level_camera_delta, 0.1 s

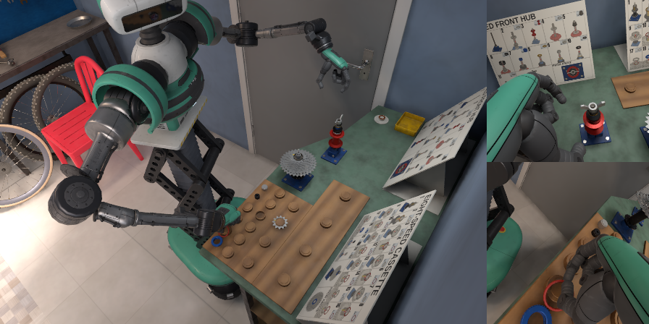R -160 960 580, 0 100 1, 42 -1 91, 0, tips 18 38 106, 20 51 108, 6 44 66, -10 41 58, -21 41 53. L 243 724 977, -19 90 -38, -89 1 46, 40, tips 15 -9 117, 15 -85 118, 6 -43 75, -9 -40 66, -21 -39 60. Base. Camera 995, -8 74 67, 99 10 0

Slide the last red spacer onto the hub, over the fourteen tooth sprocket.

R500483500t500503499i500496498m500501499r499501499l500500500 L500500500500500500499t500499500i500500500m500500500r500500499l500500500
